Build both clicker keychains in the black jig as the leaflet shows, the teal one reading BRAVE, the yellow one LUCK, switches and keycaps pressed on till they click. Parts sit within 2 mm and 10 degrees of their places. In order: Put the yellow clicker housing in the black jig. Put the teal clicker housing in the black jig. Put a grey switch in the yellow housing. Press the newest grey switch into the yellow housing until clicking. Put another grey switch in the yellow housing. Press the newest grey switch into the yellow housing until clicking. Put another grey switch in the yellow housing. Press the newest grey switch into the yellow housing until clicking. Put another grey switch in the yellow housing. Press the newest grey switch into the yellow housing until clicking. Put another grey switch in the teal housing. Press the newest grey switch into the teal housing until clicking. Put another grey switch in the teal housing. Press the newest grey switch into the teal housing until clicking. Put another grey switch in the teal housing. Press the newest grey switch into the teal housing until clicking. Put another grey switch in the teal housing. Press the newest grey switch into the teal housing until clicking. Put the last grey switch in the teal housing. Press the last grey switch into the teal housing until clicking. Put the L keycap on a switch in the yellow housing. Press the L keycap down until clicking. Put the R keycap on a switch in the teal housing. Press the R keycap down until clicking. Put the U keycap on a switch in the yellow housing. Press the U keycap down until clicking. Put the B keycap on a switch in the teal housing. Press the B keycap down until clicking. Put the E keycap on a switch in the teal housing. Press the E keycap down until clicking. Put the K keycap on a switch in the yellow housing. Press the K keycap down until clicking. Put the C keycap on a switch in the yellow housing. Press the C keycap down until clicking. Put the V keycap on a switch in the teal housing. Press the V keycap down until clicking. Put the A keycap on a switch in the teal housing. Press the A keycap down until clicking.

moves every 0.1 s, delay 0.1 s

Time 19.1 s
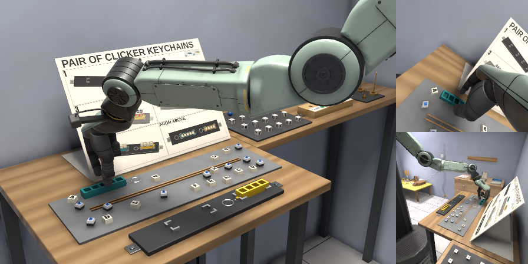C521 R449608461500600500446500584018t520530649i520582650m508552589r486548580e549534409

R500509500
R500507500
R500504500t500502500i500498500
Rt500505500i501495500
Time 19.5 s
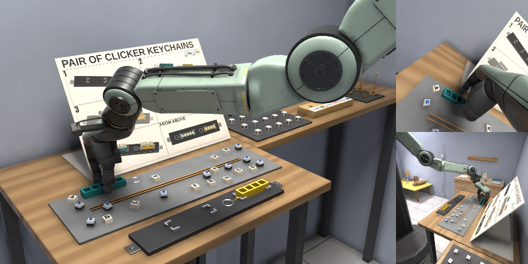C521 R450611461500600500446500584018t520530649i520582650m508552589r486548580e548534409

Ri501494500
Rt500505500i501494500
Rt500504500i501495500
Rt500504500i501495500
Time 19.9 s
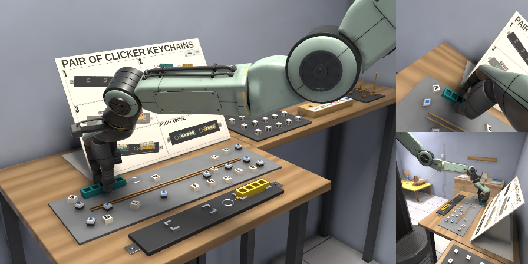C521 R450611461500600500446500584009t520536649i521575650m508552589r486548580e548534409

Rt500502499i500497499
Rt500506498i500493498m500500498r500500498
Rt501511497i501489496m500500496r500500496
Rt501513496i502488496
Ri502488496m500500496r500500496
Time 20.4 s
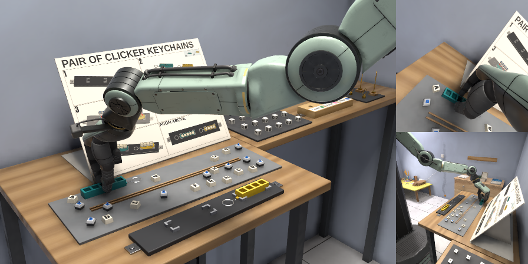C521 R450611461500600500446500584007t520537648i521573650m508552586r486549577e548534409

R500498500t501513497m500500496r500500497
R501496500m500500496r500500497
R503495498500496500500m500500496r500501497
R507494496500491500500
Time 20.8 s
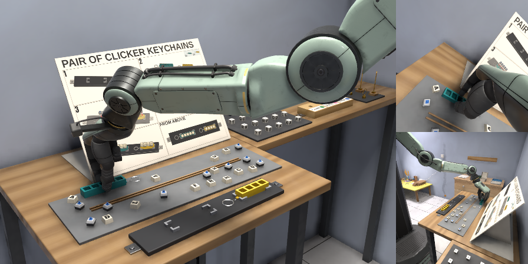C521 R450610461500600500445500584006t520537649i521573650m508553582r486549573e550535409

R513492492500484500500m500500496r500501497
R517490489500478500500
R520491488500475500500m500501497r500501497
R521493488499473500500
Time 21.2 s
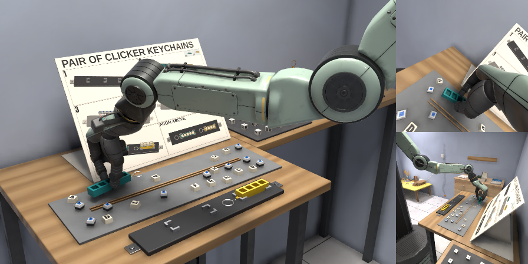C521 R455607458500600500428500569006t520537649i521573650m509553578r486550570e559542407

R521496488499473500500
R520498488499472500500
R521500487499472500500
R522500487499472500500
